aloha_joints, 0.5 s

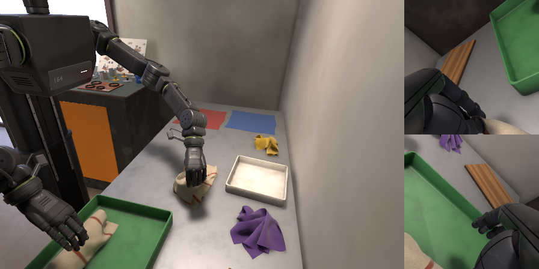R joints 84 95 -119 123 37 -36 55, 381 -392 942, -5 0 -100, 100 0 -5, 81, tips 13 -11 103, 17 89 104, 4 90 105, -11 90 102, -24 88 86. L joints 64 -1 -83 44 93 -39 -40, 589 -118 908, 3 -10 -99, -34 93 -10, 0, tips 13 -33 104, 19 -41 105, 2 -38 105, -11 -38 102, -24 -40 92. Torso joints 830. Base. Camera 755 -643 1383, -22 85 -48, 97 26 3
[1.110, -0.011, -1.449, 0.763, 1.631, -0.679, -0.695, 0.00, 0.013, -0.033, 0.104, 0.019, -0.041, 0.105, 0.002, -0.038, 0.105, -0.011, -0.038, 0.102, -0.024, -0.040, 0.092, 1.462, 1.654, -2.077, 2.149, 0.651, -0.625, 0.968, 1.00, 0.013, -0.011, 0.103, 0.017, 0.089, 0.104, 0.004, 0.090, 0.105, -0.011, 0.090, 0.102, -0.024, 0.088, 0.086, 0.830, 0.000, 0.000, 0.000]

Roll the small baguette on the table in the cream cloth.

[1.080, -0.255, -1.310, 0.286, 1.754, -0.711, -1.068, 0.00, 0.016, -0.055, 0.094, 0.016, -0.027, 0.099, 0.004, -0.031, 0.102, -0.011, -0.039, 0.102, -0.023, -0.041, 0.092, 1.462, 1.655, -2.077, 2.150, 0.651, -0.626, 0.968, 1.00, 0.013, -0.012, 0.103, 0.017, 0.090, 0.105, 0.003, 0.090, 0.105, -0.011, 0.090, 0.102, -0.024, 0.089, 0.085, 0.830, 0.000, 0.000, 0.000]
